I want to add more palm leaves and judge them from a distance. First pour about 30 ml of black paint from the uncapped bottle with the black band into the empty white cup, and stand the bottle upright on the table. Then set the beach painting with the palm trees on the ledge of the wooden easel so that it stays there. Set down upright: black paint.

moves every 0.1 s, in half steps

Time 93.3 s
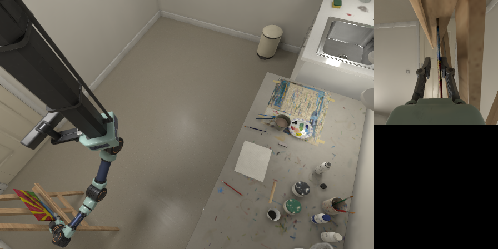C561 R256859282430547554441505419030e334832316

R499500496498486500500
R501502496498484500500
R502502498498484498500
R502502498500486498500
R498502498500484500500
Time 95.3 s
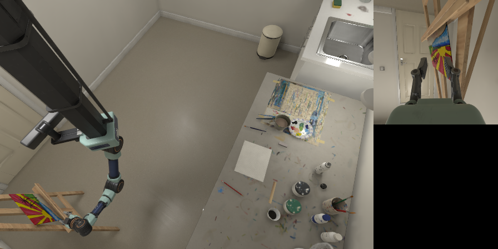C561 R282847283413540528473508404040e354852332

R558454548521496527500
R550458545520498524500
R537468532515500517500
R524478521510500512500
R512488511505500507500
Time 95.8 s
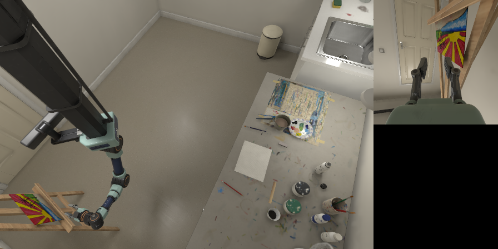C561 R292839291407522530474516405040e361857342

hold
hold
hold
hold
R500500502
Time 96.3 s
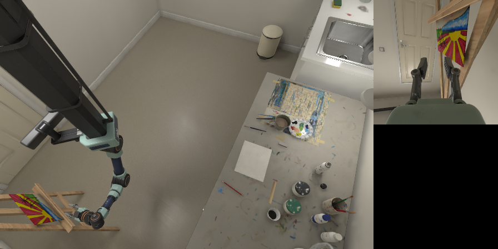C561 R293838292407522530473517405040e361858342

hold
hold
hold
hold
hold
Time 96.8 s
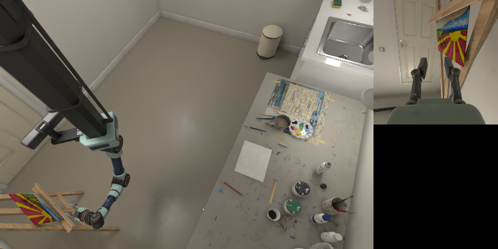C561 R292838292407522530473517405040e361858342

hold
hold
hold
hold
hold
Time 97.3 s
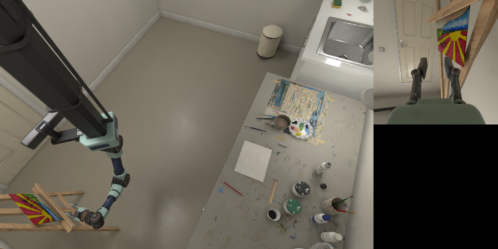C561 R292838292407522530473517405040e361858342

done
